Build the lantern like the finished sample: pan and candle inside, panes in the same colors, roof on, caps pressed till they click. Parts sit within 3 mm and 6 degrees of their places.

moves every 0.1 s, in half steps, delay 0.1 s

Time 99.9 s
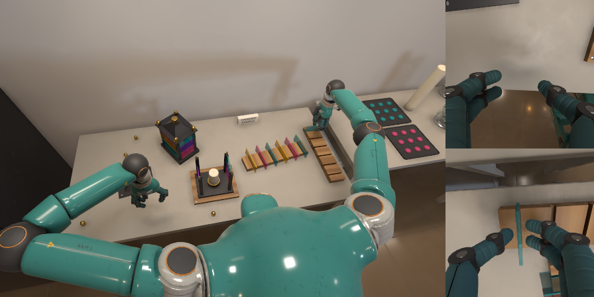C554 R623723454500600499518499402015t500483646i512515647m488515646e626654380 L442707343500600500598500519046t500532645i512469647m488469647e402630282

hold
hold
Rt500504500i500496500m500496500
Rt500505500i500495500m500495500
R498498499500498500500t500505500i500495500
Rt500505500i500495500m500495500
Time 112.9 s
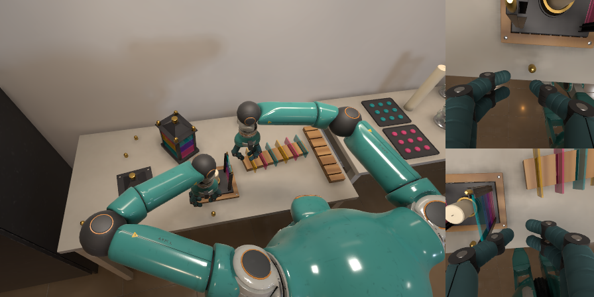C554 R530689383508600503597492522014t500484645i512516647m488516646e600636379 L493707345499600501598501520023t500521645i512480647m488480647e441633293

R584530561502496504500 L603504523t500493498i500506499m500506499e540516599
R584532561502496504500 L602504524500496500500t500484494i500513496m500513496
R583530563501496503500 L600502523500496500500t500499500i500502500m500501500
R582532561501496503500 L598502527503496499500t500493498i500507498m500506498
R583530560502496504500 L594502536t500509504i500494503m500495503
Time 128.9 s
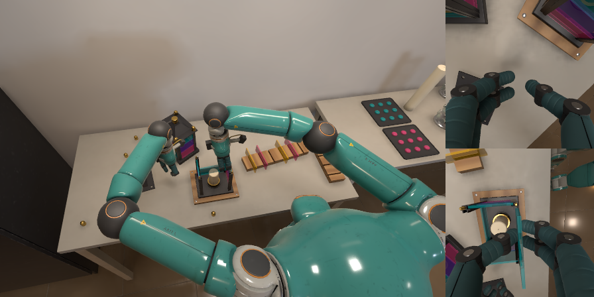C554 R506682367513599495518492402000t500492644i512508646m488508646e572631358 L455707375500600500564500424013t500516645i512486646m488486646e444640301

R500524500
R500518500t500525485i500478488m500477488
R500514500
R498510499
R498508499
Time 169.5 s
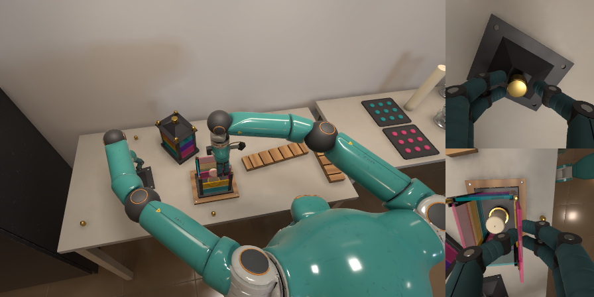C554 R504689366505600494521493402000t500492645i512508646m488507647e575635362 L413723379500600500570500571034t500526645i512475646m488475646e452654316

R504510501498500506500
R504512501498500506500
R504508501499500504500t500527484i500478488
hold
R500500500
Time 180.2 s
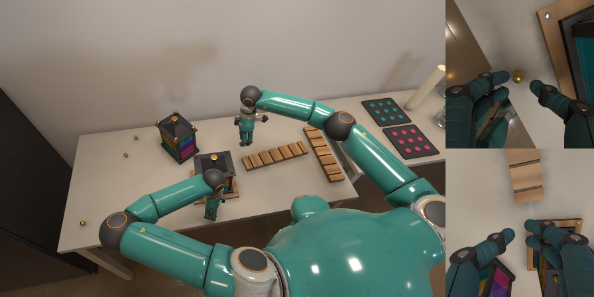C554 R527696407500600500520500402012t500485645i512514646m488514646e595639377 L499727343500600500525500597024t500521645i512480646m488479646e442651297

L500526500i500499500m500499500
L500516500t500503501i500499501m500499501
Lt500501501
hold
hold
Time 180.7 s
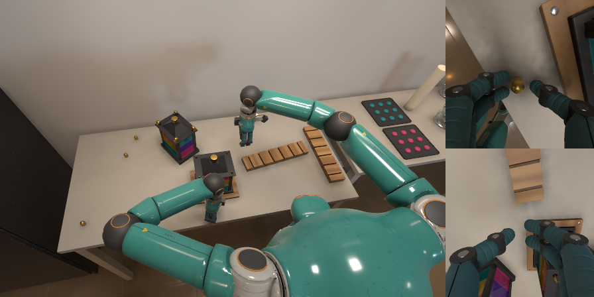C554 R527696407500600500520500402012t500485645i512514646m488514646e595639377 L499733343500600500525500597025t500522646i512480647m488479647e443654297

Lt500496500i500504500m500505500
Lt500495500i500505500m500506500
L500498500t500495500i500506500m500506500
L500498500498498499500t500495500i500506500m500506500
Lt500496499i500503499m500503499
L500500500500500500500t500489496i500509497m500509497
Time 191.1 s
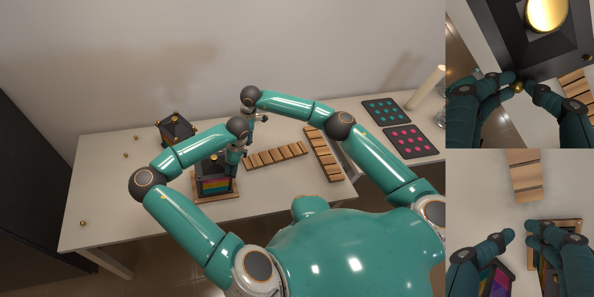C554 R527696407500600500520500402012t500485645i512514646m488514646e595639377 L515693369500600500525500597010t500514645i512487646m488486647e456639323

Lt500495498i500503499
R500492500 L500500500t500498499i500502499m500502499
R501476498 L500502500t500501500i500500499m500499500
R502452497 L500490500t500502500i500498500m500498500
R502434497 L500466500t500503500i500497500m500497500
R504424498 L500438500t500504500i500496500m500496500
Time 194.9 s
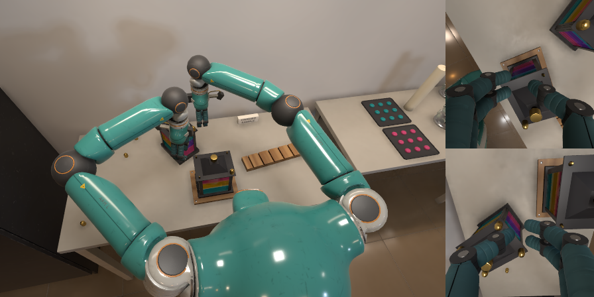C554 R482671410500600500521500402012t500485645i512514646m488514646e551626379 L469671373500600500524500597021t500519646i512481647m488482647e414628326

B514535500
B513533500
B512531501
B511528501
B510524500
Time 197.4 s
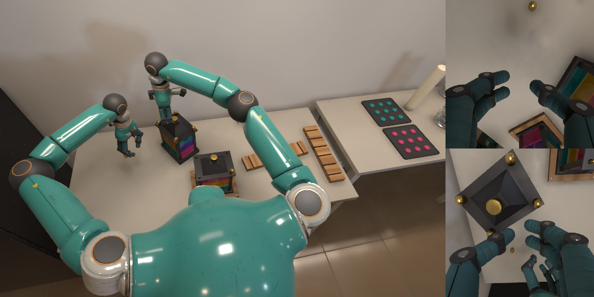C554 R451671413500600500521500402012t500485645i512514646m488514646e519626382 L417698395500600499550501587025t500521646i512479647m488480647e380641329

L440572551502520501500
L441570549502520501500
L442566548502520501500
L447562544502520501500
L460548536500516500500
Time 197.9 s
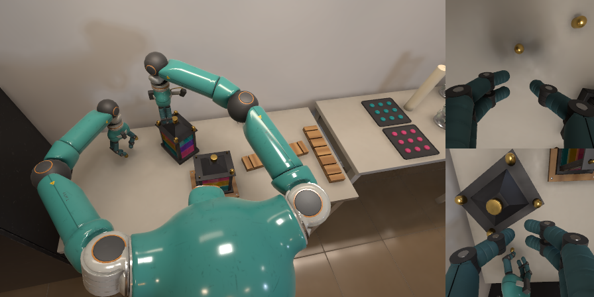C554 R451671413500600500521500402012t500485645i512514646m488514646e518626382 L401717408500600500565500576025t500521646i512479647m488480647e385651334

L472532524500510500500
L487514513502506501500
hold
L500500500
hold
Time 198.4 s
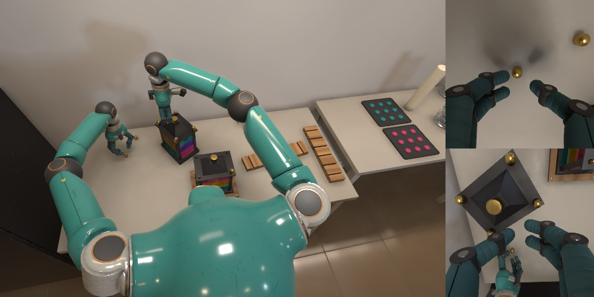C554 R451671413500600500521500402012t500485645i512514646m488514646e518626382 L396723413500600500570500571025t500521646i512479647m488480647e390655339

L500502500
L500514500
L498526499
L498534499500498500500
L497534501
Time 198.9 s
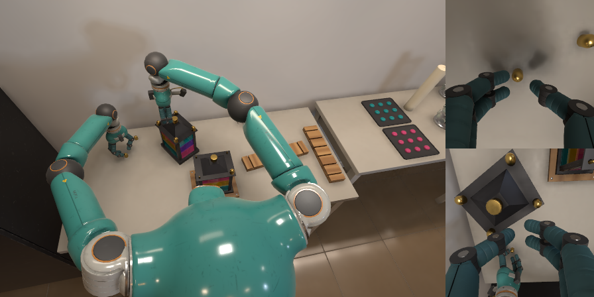C554 R451671413500600500521500402012t500485645i512514646m488514646e518626382 L396727412500600500570500571025t500521646i512479647m488480647e390656339

L497532501
L500526500
hold
L500504500
hold
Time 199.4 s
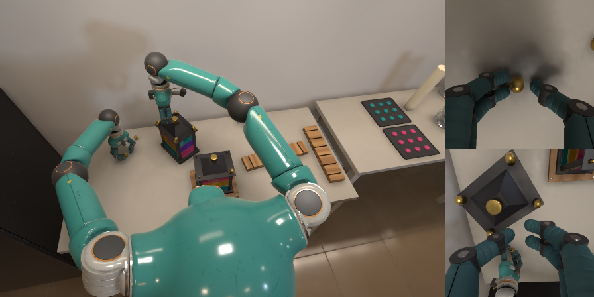C554 R451671413500600500521500402012t500485645i512514646m488514646e518626382 L395733413500600500570500572025t500521646i512479647m488480647e392660339

hold
R521502504 Lt500495500i500505500m500504500
R544502510 Li500506500m500505500
R569504515 Lt500495500i500506500m500505500
R586506519 L499498502t500495500i500506500m500505500
R597508521 Lt500496499i500503499m500503499
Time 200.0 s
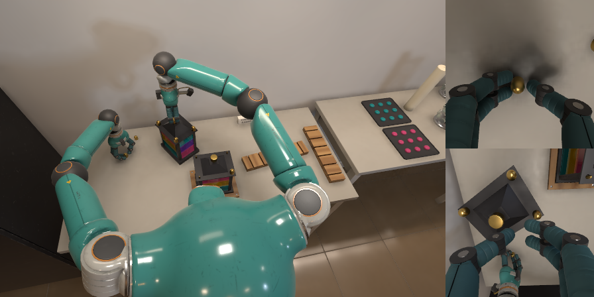C554 R460672414499600500521501402012t500485645i512514646m488514646e528626387 L395733413500600500569500572016t500517646i512484647m488484647e392660339

R599506520 Lt500489496i500509497m500508497
R600506519 Lt500488495i500510496m500510496
R601506522 L501496498t500491497i500507498m500507498
R601506522 L502480497i500506498m500507498
R599506520 L510462492
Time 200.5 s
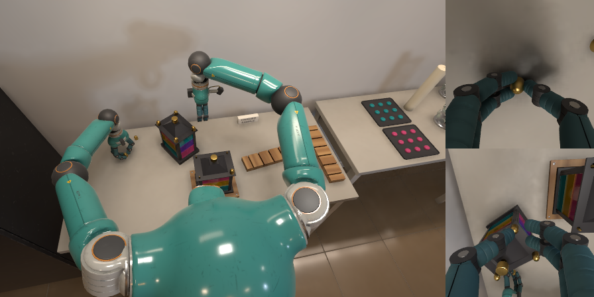C554 R486674420499600500521501402012t500485645i512514646m488514646e555628392 L395733413500600500569500572008t500513645i512489646m488487646e392660339

R599508520 L534454474501502498500t500493497i500505498
R599508520 L560456453t500494497
R598506519 L573456441500500500500m500506498
R589506518 L577456438
R569504515 L580454438t500493497m500507498
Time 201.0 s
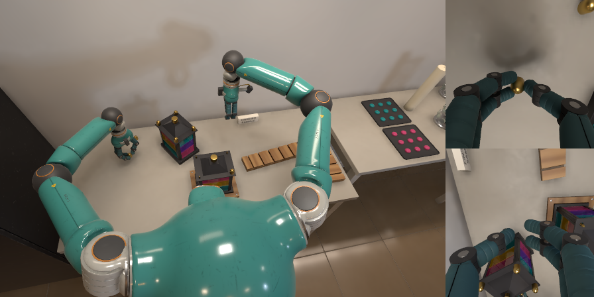C554 R513675425499600500521500402012t500485645i512514646m488514646e578630389 L406722404500600501570499571008t500513645i512489646m488487646e383654332

R545504511 L580454441t500492497i500506498
R523502506501500498500 L583454444t500491496m500508497
L584454450
L590452459t500491497
L593452468
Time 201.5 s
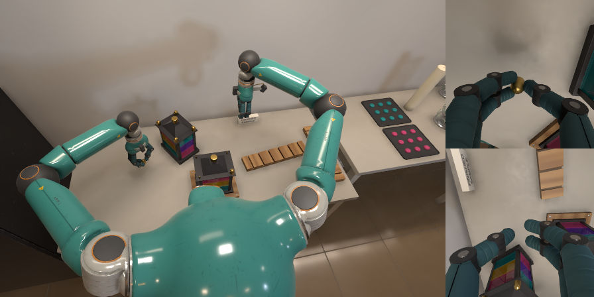C554 R524676427500600500521500402012t500485645i512514646m488514646e586630386 L427709388500600501570499572008t500513645i512489646m488487646e380648329

L596454478
L598454486e546474547
L599452496t500493497i500505498m500507498
L600452502t500494497m500506498
L600454504t500494498i500504499
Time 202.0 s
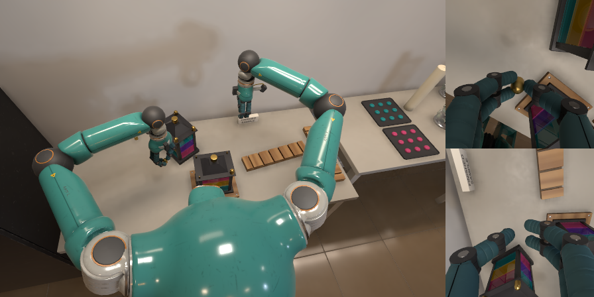C554 R524676427500600500521500402012t500485645i512514646m488514646e586630387 L453696382500600501570500572008t500513645i512489646m488487646e391642340

L598456505t500495498m500505498
L595458505
L589464504
L563492503
L532518502i500503498
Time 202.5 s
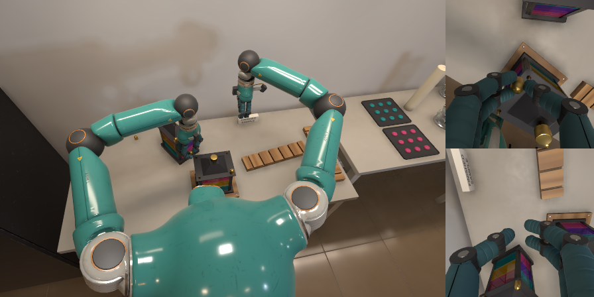C554 R524676427500600500521500402012t500485645i512514646m488514646e586630387 L479685383500600500570500571009t500513645i512489647m488487647e411636352

L511520502
Lt500495498
Lt500494498i500504499
Lt500493497m500506497
Li500505498m500507497
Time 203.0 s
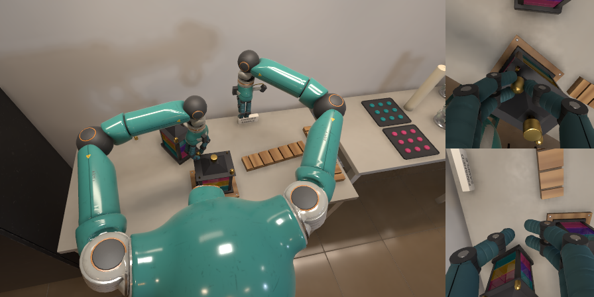C554 R524676427500600500521500402012t500485645i512514646m488514646e586630387 L483687383500600500570500572009t500513645i512488646m488487647e415637354

hold
L493504503
L484512509t500492497i500505498
L483518511i500506498
L490520508m500508497
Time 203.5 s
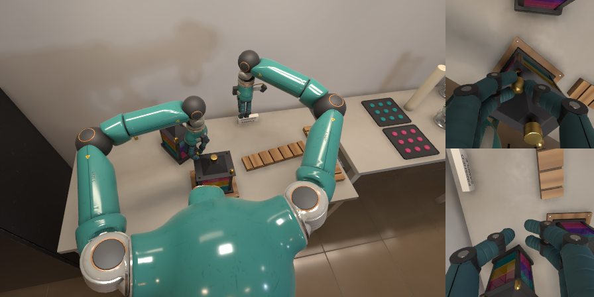C554 R524676427500600500521500402012t500485645i512514646m488514646e586630387 L482689384500600500570500571008t500513645i512489646m488487646e413638354

L498518503
L500516500
L501512498
hold
L500502500
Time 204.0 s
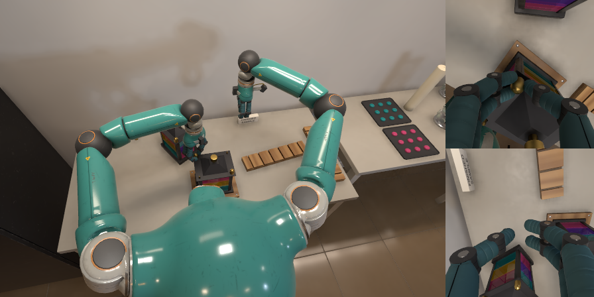C554 R524676427500600500521500402012t500485645i512514646m488514646e586630387 L481693385500600500570500572008t500513645i512489646m488487646e413640353

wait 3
Lt500494498i500504499m500505499
Lt500498499i500501499m500502499
Lt500501500i500499500m500499500
Lt500502500i500498500m500498500
Lt500503500i500497500m500497500
hold
hold
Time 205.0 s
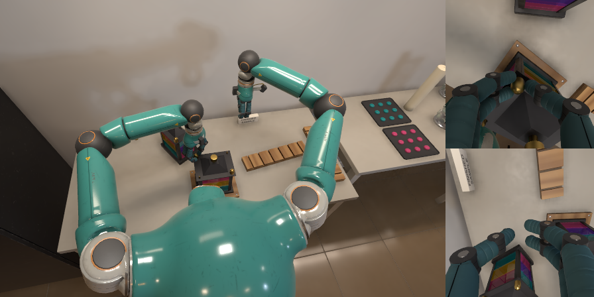C554 R524676427500600500521500402012t500485645i512514646m488514646e586630387 L481693385500600500570500571013t500516645i512486646m488484646e413640353

Lt500501500i500498500
L500498500t500501500i500498500
L501490498
L501482498t500501500
L501486498
hold
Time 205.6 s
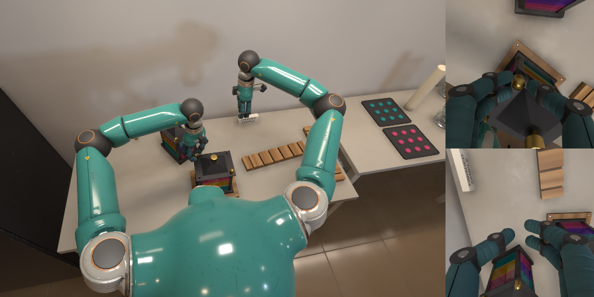C554 R524676427500600500521500402012t500485645i512514646m488514646e586630387 L481691385500600500570500571017t500518645i512484646m488483646e413639353

L500498500
hold
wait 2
Lt500495500i500504500m500504500
L502502501
Lt500495500m500504500
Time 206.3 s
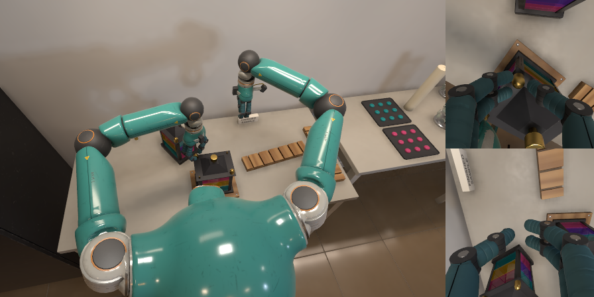C554 R524676427500600500521500402012t500485645i512514646m488514646e586630387 L481690384500600500570500571016t500517645i512484646m488484646e413639353

Lt500496500i500504500m500504500
L500502500t500497499i500502500m500502500
L500506500t500489495i500508497m500508497
L500514500t500482491i500513494m500513494
L500520500t500487494i500510496m500510496
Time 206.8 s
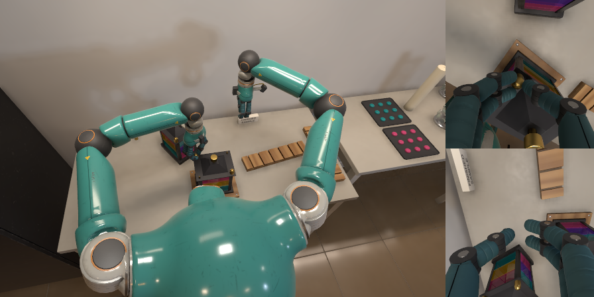C554 R524676427500600500521500402012t500485645i512514646m488514646e586630387 L481691385500600500570500572005t500511645i512489646m488489646e413639353

L500524500t500487494i500511496m500510496
L500530500t500485492i500512495m500512495
R501500503 L500532500t500483491i500514494m500513494
L498532499
Lt500480490i500517493m500516493
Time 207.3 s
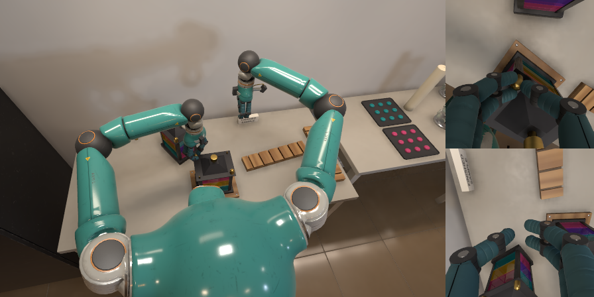C554 R524676427500600500521500402012t500485645i512514646m488514646e586630386 L481692385500600501570499572003t500509643i512489645m488489645e413640353

Lt500478488i500519492m500518492
Lt500477487i500520492m500519492
hold
Li500520491m500520491
hold
L498528499t500482491i500516494m500515494
L498514499t500494497i500505498m500505498
L498500499t500501500i500499500m500499500
L498496499t500502500i500498500m500498500
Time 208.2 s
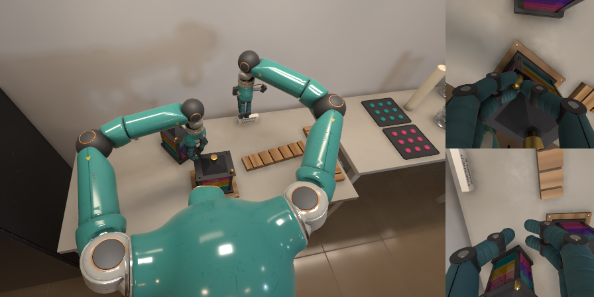C554 R524677427500600500521500402012t500485645i512514646m488514646e586630387 L481692385500600500570500571003t500509643i512489645m488489645e413640354

L498494499t500503500i500496500m500496500
L498498499t500503500i500496500m500496500
L500504500i500498500
L500512500t500504501i500497501m500497501
L502516501t500505501m500497501
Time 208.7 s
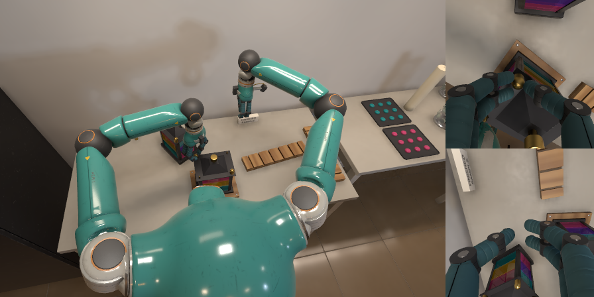C554 R524676427500600501521501402012t500485645i512514646m488514646e586630386 L481691385500600500570500571012t500514643i512485645m488485645e413639353

Li500497501m500497501
Lt500503501i500498501
Lt500502501
Lt500502501
hold
Li500499500
L500504500
hold
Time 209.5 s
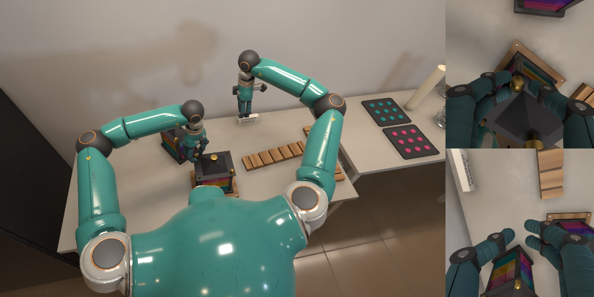C554 R524676427500600500521500402012t500485645i512514646m488514646e586630386 L481693385500600500570500571021t500520645i512482646m488482646e413640353

hold
hold
Lt500495500i500505500m500504500
hold
hold
Lt500498499m500501500
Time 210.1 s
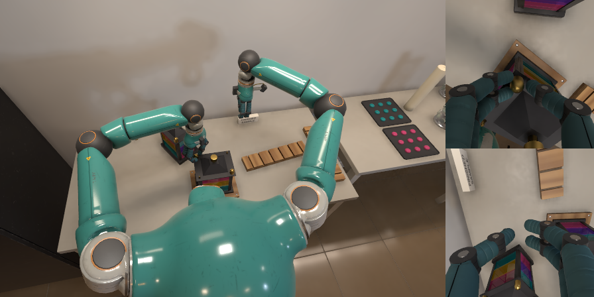C554 R524676427500600500521500402012t500485645i512514646m488514646e586630386 L481693385500600500570500571014t500516645i512485647m488485646e413640353

Lt500492497i500506498m500505498
Lt500486493i500511495m500510496
Lt500490496i500508497m500507497
Li500508497m500507498
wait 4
L500498500
L500496500
L500494500
Lm500506498
Lt500490496m500507497
Lt500489495i500508497m500508497
Li500509497
L501498498t500494498i500505499m500504499
L501502498t500501500i500500499m500499500
L500490500t500502500i500498500m500498500
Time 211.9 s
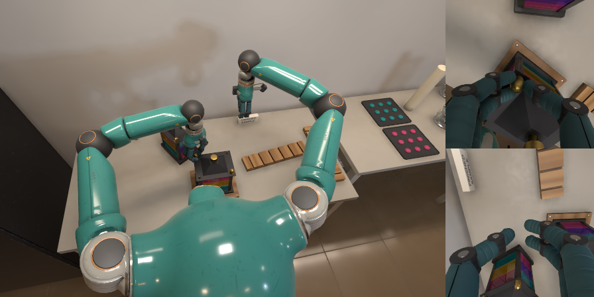C554 R524676427500600500521500402012t500485645i512514646m488514646e586630386 L481693385500600500570500572008t500512644i512487646m488487646e413640353

L500470500t500503500i500497500m500497500
L490456493500492500500t500503500i500496500m500496500
L469458485500482500500t500505500i500496500m500495500
L444480472500474500500t500505500i500496500
L423510461500470500500m500497500
